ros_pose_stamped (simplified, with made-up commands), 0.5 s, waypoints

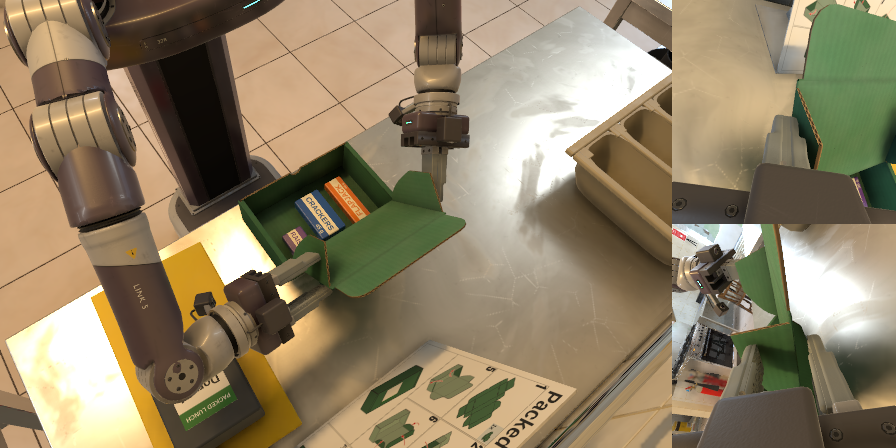R 580 -109 152, -8 96 -27, 73 -13 -67, 42. L 577 121 152, 67 -50 -55, -40 -87 31, 0. Base. Camera 789 -256 776, -36 31 -88, 60 80 4
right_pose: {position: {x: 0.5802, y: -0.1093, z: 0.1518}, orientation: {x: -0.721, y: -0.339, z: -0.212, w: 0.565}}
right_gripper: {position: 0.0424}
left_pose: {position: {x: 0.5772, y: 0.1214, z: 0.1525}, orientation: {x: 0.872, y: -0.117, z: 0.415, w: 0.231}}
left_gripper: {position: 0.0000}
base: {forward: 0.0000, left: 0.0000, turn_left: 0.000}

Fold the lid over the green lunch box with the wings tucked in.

right_pose: {position: {x: 0.5777, y: -0.0911, z: 0.1539}, orientation: {x: -0.675, y: -0.385, z: -0.229, w: 0.586}}
right_gripper: {position: 0.0109}
left_pose: {position: {x: 0.5712, y: 0.1197, z: 0.1573}, orientation: {x: 0.872, y: -0.119, z: 0.414, w: 0.231}}
base: {forward: -0.0001, left: 0.0003, turn_left: 0.000}
